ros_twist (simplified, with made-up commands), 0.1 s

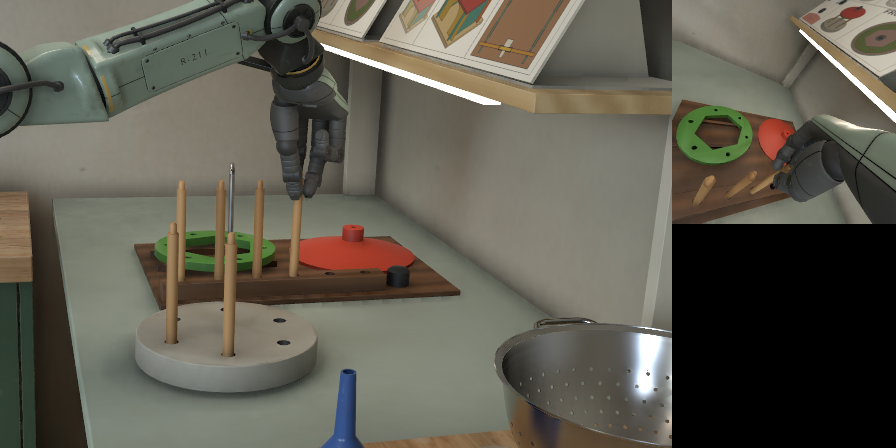R 790 200 154, 0 0 -100, 63 78 0, 1, tips 19 47 148, 31 68 150, 8 66 150, -13 49 74. Base. Camera 396 -1017 436, 33 91 -25, 94 -33 5

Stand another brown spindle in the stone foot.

twist: {linear: {x: -0.019, y: -0.050, z: 0.117}, angular: {x: 0.00, y: 0.00, z: 0.00}}
gripper: {position: 0.000}
thumb: {thumb_x: 0.000, thumb_y: 0.000, thumb_z: 0.000}
index: {index_x: 0.000, index_y: 0.000, index_z: 0.000}
middle: {middle_x: 0.000, middle_y: 0.000, middle_z: 0.000}
ring: {ring_x: 0.000, ring_y: 0.005, ring_z: -0.019}
cmd_vel: {linear: {x: 0.000, y: 0.000}, angular: {z: 0.00}}
